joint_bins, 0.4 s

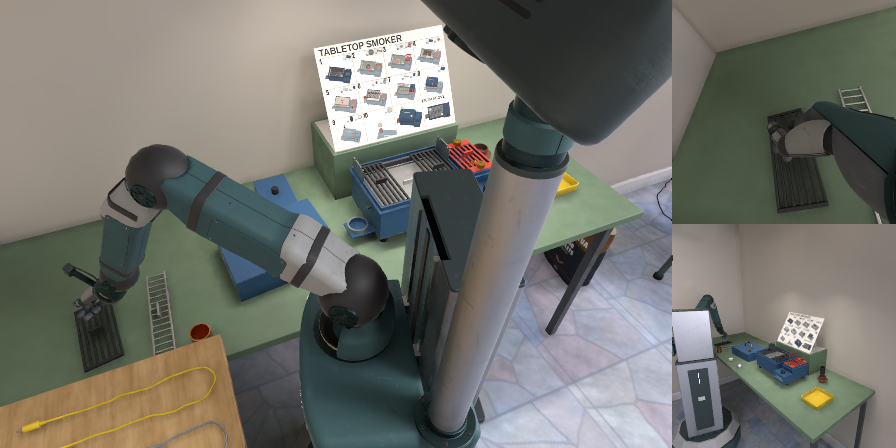R joints 22 55 96 -9 92, 685 -215 89, 70 37 -61, 2 -87 -49, 0, tips 46 63 109, 20 47 121, 5 41 112. Torso joints 650. Base. Camera 100 440 960, -3 -72 -69, -100 7 -3

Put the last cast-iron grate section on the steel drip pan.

125 127 109 182 178 0 128 128 128 128 128 128 128 128 128 128 128 128 128
